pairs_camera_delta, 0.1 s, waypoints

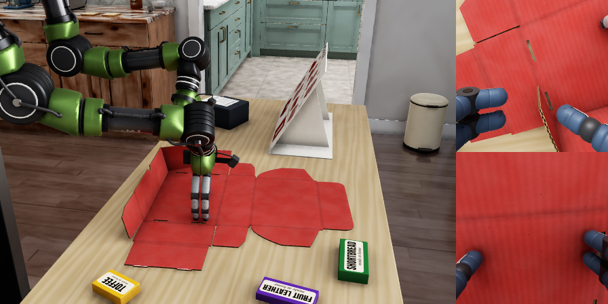R -58 120 1158, 0 92 40, -8 40 -91, 101, tips 0 -59 145, 12 59 146, -12 59 146. L -91 -27 1301, 15 90 41, -52 42 -74, 43, tips 0 31 129, 12 -29 131, -12 -30 131. Base. Camera 600, 0 -91 -41

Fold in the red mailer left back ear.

R: position x=-3 y=+13 z=+4 rotation rx=-0.4 ry=+0.0 rz=-0.4 grip=-4 thumb thumb_x=+0 thumb_y=+1 thumb_z=+1 index index_x=+0 index_y=-3 index_z=+0 middle middle_x=+0 middle_y=-3 middle_z=+0 | L: position x=+100 y=+22 z=+44 rotation rx=-7.8 ry=-24.9 rz=-1.4 grip=-5 thumb thumb_x=+0 thumb_y=-2 thumb_z=-1 index index_x=+0 index_y=+3 index_z=+0 middle middle_x=+0 middle_y=+2 middle_z=+0 | base forward=+0 left=+0 turn_left=+0.0
